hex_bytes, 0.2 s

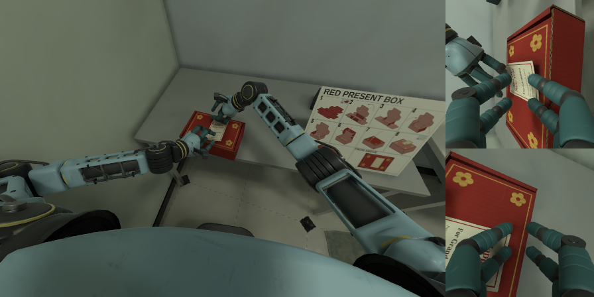R -27 482 488, -60 74 29, 8 -31 95, 16, tips 19 -16 131, 19 16 131, -19 16 131, -19 -19 132. L -55 473 355, 56 45 69, -14 88 -46, 19, tips 18 18 132, 19 -18 131, -19 -18 131, -19 19 131. Base. Head 8 58. Camera 1374, 0 84 54, 100 0 0

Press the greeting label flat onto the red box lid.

8027FE7F7800800800DB280080080080080080080080080080081C8068017E87F6800800800D37800800800800800800800800800800800800800800800800800
